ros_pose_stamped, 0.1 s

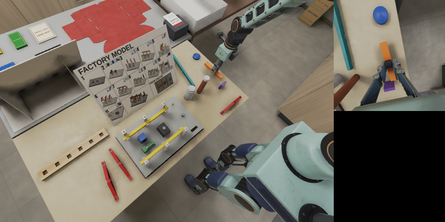R 501 -217 47, 1 0 -100, 3 -100 0, 21. Base. Camera 283 408 741, 24 -32 -92, -63 -77 10
pose: {position: {x: 0.5012, y: -0.2169, z: 0.0467}, orientation: {x: -1.000, y: -0.015, z: -0.003, w: 0.000}}
gripper: {position: 0.0208}
base: {forward: 0.0000, left: 0.0000, turn_left: 0.000}

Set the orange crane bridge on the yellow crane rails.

pose: {position: {x: 0.5018, y: -0.2161, z: 0.0577}, orientation: {x: -1.000, y: -0.015, z: 0.000, w: 0.003}}
gripper: {position: 0.0000}
